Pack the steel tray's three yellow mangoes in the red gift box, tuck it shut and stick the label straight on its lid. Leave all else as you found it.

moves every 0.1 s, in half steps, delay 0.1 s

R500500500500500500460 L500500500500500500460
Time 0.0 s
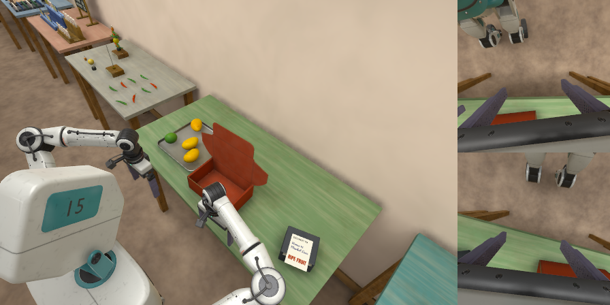C546 R494731363500600500424500565128e530675298 L419711403500600500424500565128e344643400

R502498499499506503460 L522500524505498481460
R506498500498514505460 L558496561515496451460
R509496501496518506500 L577484582524496433500
R511496500497520508461 L577464584526496428462
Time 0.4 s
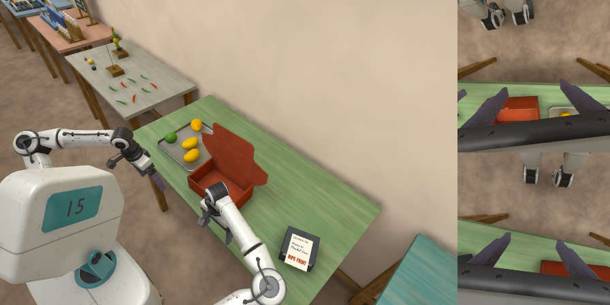C546 R494731363497600499429499570096e530675298 L427710412524597508424513564112e338647401

R511496500497520508500 L570444580528496427500
R511494500497520508500 L557426577531498430500
R511494500496520506500 L543414571532498434500
R513496501496520506500 L530404566533498436500
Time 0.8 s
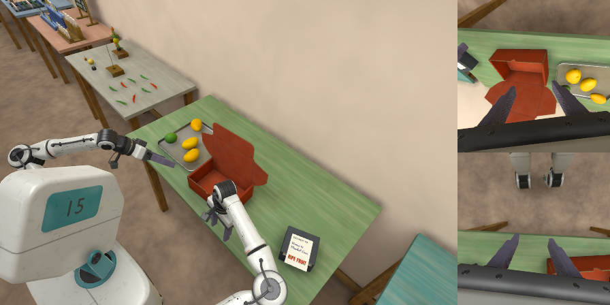C546 R497730363491600497441497581068e531676297 L441697429569568527437537568084e324664400

R513496501497520508500 L514398559535498440500
R513494501498520507500 L500396556537498445500
R511492502498520505500 L487398550539498451500
R511494502498520505500 L477404545538496455500
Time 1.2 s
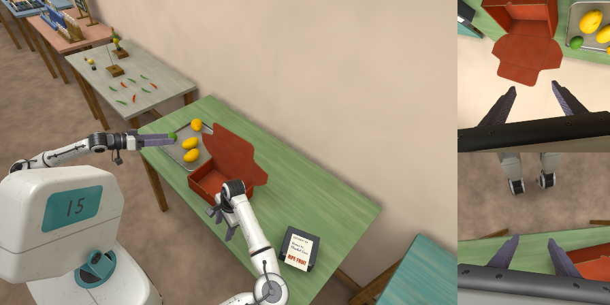C546 R500729363485599496454497589068e532676295 L443675442589523540454541579084e315681397

R514494503498520507500 L468412540540494459500
R516494502498520507500 L464420535542492465500
R516494502498520505500 L467432530540492472500
R516494502498520505500 L469444525538494477500
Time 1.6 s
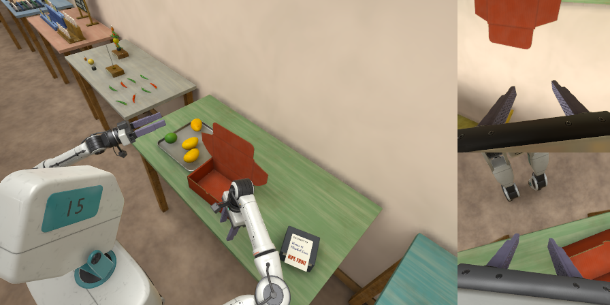C546 R503727363480598497469496595068e532677294 L437656451588483545461528588084e312692394

R516494502498520505500 L471456520538494483500
R516494502498520505500 L479466517540492487500
R517492504500520504500 L490474512541490491500
R519494504500520504500 L503480507542492497500
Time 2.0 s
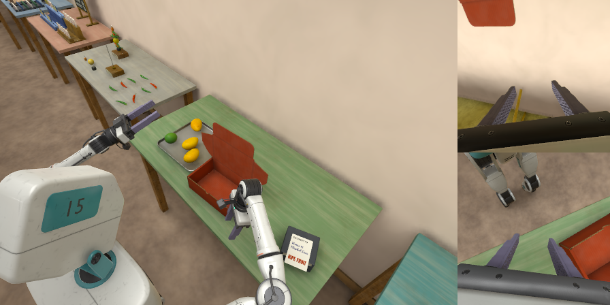C546 R506726364476597499484497599068e533677292 L431647455582460540458505591084e315703395

R519494504500520506500 L514488503541494501500
R519494505500522506500 L523496498541494506500e535532519
R519494505500522504500 L535504491542496509500e536522521
R519494505500520504500 L545512483544498513500
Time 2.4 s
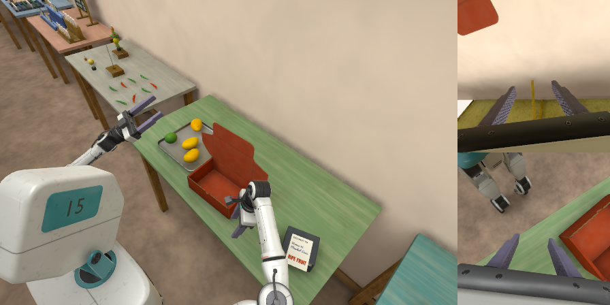C546 R511724365472596503501497600068e534677290 L435645455582450529455476586084e322711399

R520494507500520504500 L550516474543500518500
R520496507500520506500 L558522467543502522500
R520496507500520506500 L561530459546506525500
R520496507500520504500 L564540450547508527500
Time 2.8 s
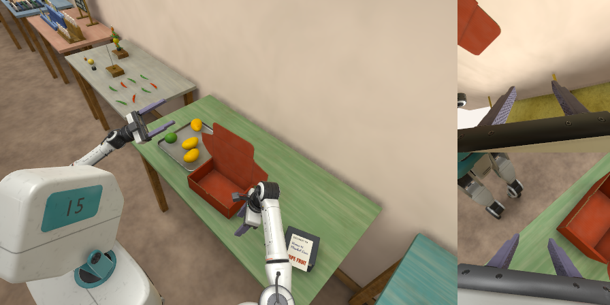C546 R515723367469595508517497599068e535677289 L448649448589456512462442572084e329710404

R521496509501522504500 L562548444546510531500
R521496509502522506500 L558558439546514536500
R523498508502520506500 L550570436545516538500
R521498511502520506500 L542584437544516543500
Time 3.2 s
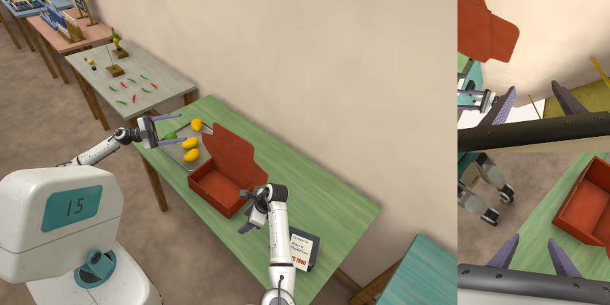C546 R520722368467593514533498594068e535678287 L461660436597479490486413547084e333703409

R521498511502520506500 L528596440544516547500
R524500512501520504500 L513606444544516552500
R524500512501520504500 L495614453544516554500
R522500513502520506500 L476618466543514556500
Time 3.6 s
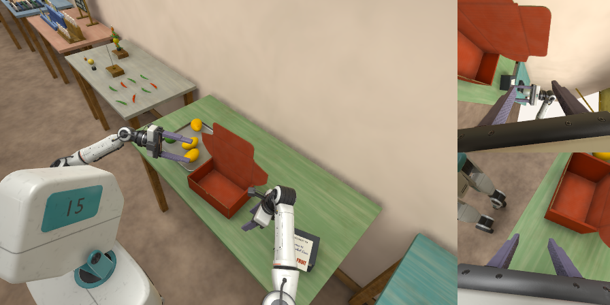C546 R525722371466592520547498588068e536678286 L466682423595520478524404515084e336696412

R524500512502520506500 L454618481541510561500
R525500514502520506500 L435616497542504565500
R525500514504520505500 L416608515542498565500
R527500513504520505500e502494493 L396594531542494565500
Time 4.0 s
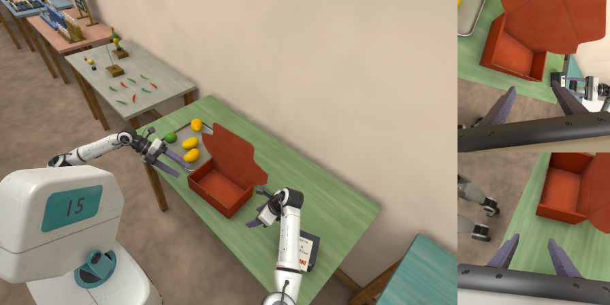C546 R530722374465590527560499580068e536679285 L455708420573567487565426484084e337690413

R529500514504520505500e501498491 L381574546544488564500
R529498514504520505500 L368552557545482562500
R528500513503522503500 L358528565548474559500
R531500514503520503500 L353502569551470553500
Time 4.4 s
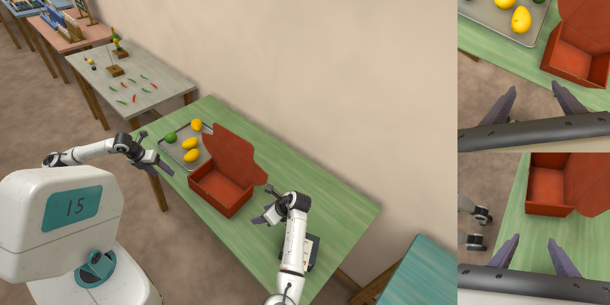C546 R537722377467587536574500567068e536680284 L423723433528592527595478478084e334686411

R526500511503516503500 L380486555542474542500
L439490526521486522500
R503500501
hold
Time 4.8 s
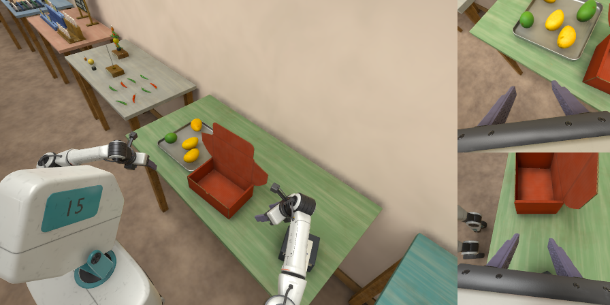C546 R541722379469586540578500562068e536680284 L407721440506588547599500487084e331685410

hold
hold
hold
B507500499
B519500497
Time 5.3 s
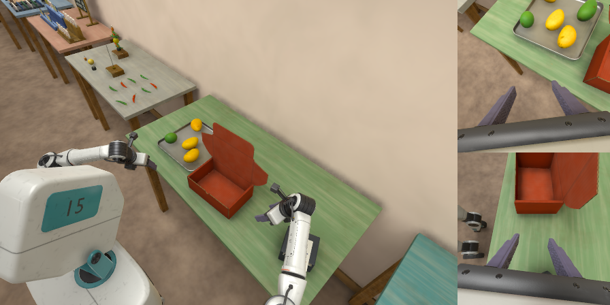C546 R541722379469586540578500562068e536680283 L407721440506588547599500487084e332685410

R503502503 B534500495
B546500493
B554499491
B558499491
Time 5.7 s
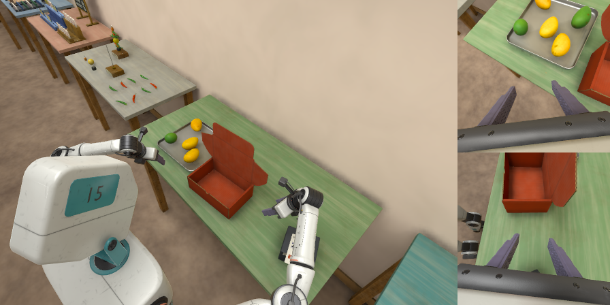C546 R553722389470586540580499561068e549680295 L421721452507588547599500485084e347685427

B558500491
B554500491
B546500493
B534500495
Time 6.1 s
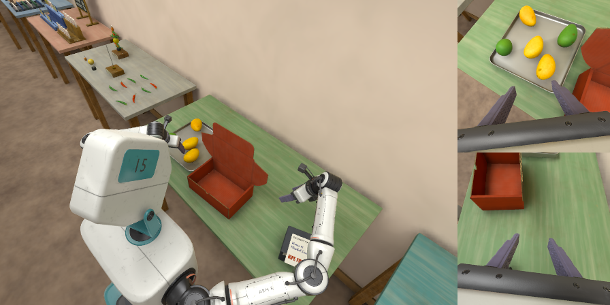C546 R570722403471586541581500559068e562680307 L440722469508588546599500483084e363685442

B521500496
hold
hold
hold
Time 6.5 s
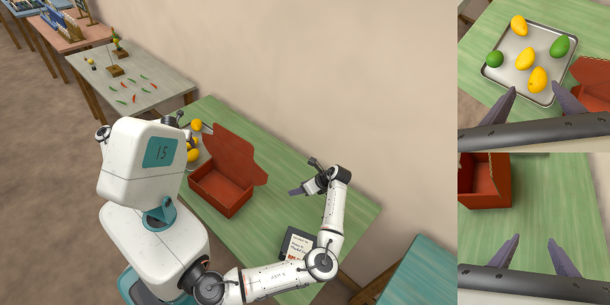C546 R579722409471586541582500558068e569680313 L449722477508588546598500482084e372685451

hold
hold
hold
hold
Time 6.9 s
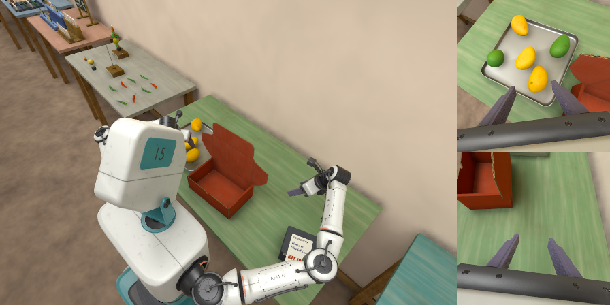C546 R578722408471586541582500558068e568680313 L448721476509588546598500482084e371685451

L505524511487524506503
L510550522475548513500
L510558526473558512500
L510552522475556507500
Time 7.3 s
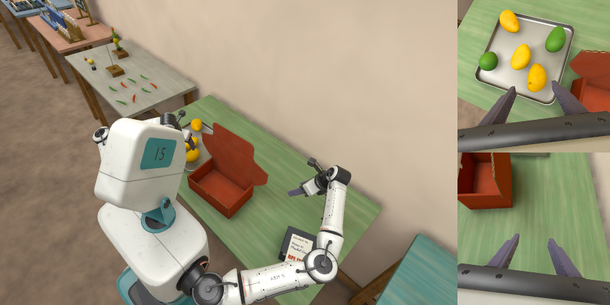C546 R578722408471586541582500558068e568680313 L449727479511593536593503464084e370686450

L504530514486534504500
L502510504
L502500499500502500500
hold
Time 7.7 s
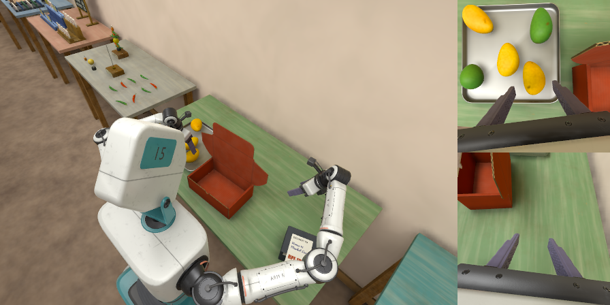C546 R578722408471586541582500558068e568680313 L450734482515597521581500441087e370688450

hold
hold
L504540509500498500500
L510580517
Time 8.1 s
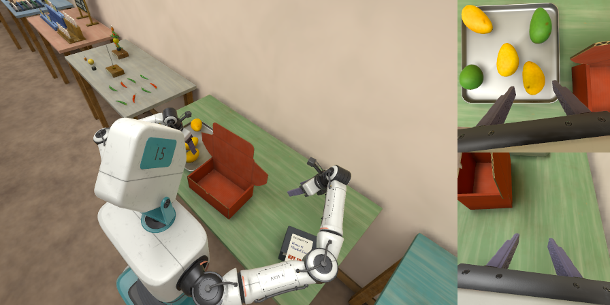C546 R578722408471586541582500558068e568680313 L451735482516597521581500441087e370688450

L511584519
L511568515
L509552509
L506540508
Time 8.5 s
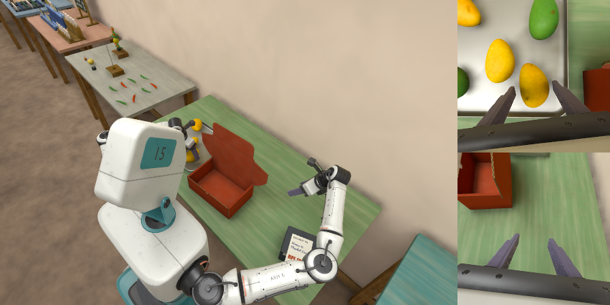C546 R578722408471586541582500558068e568680313 L453752486515597520581500441087e371692451

L502522505
L501508502
hold
hold
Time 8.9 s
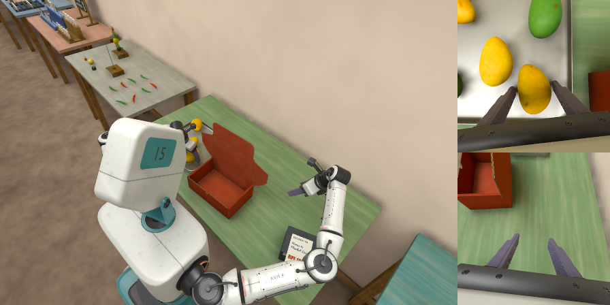C546 R578722408471586541582500558068e568680313 L454756487515597521581500441087e372693451

L500498500500500500495
hold
hold
L500500500500500500495
L500500500500500500495
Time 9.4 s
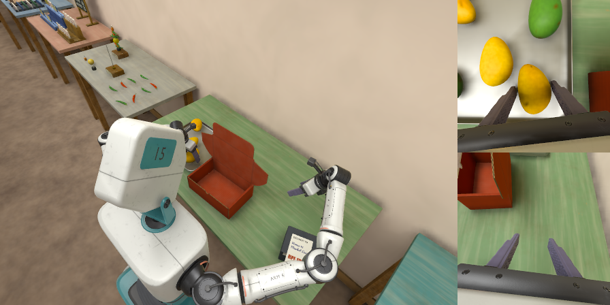C546 R578722408471586541582500558068e568680313 L454756487515597521581500441080e372693451

L500500500500500500495
L500500500500500500495
L500500500500500500495
L500500500500500500495
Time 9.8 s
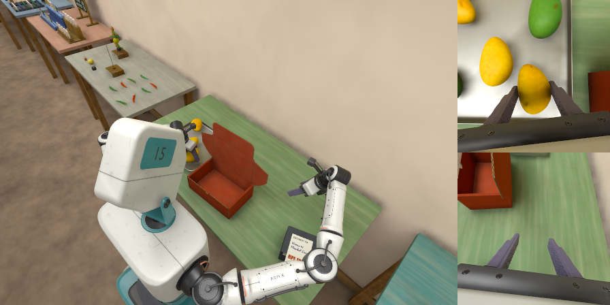C546 R578722408471586541582500558068e568680313 L454756487515597521581500441070e372693451

L500500500500500500495
hold
L500500500500500500495
L500496500
L497466497500500500505
L498432495
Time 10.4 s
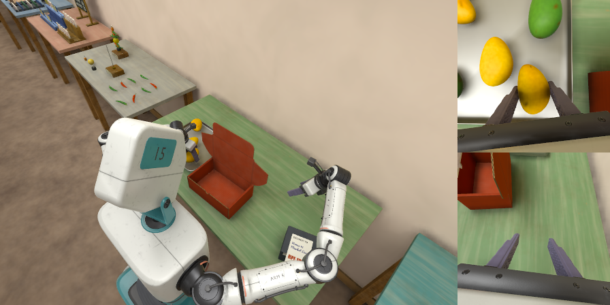C546 R578722408471586541582500558068e568680313 L454756487515597521581500441068e372693451

L498418490
L501420482500502500505e504474505
L510426458500512500500
L519432435500522500500
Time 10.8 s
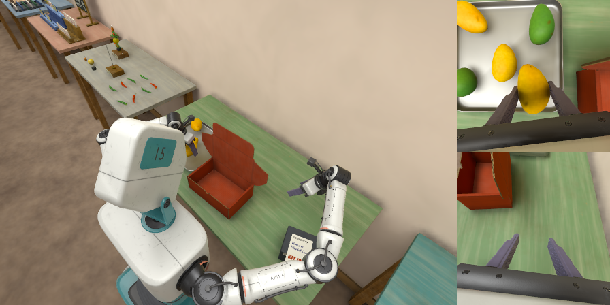C546 R578722408471586541582500558068e568680313 L453740484515597521581500441067e371689451

L535448421498526501500
L551466413498528501500
L567486411500530500500
L576500411500530500500
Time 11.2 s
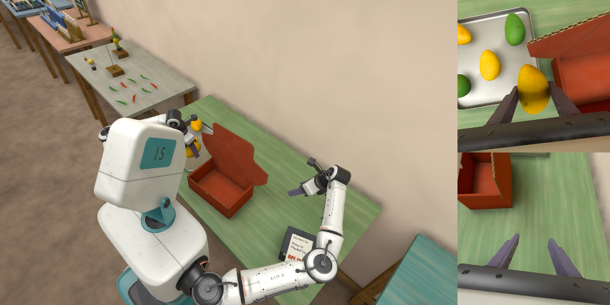C546 R578722408471586541582500558068e568680313 L461729468519597517568500427067e376686453

L579504412497530499500
L578504415499530498500
L578504415501530497500e582492511
L579504412501530497500
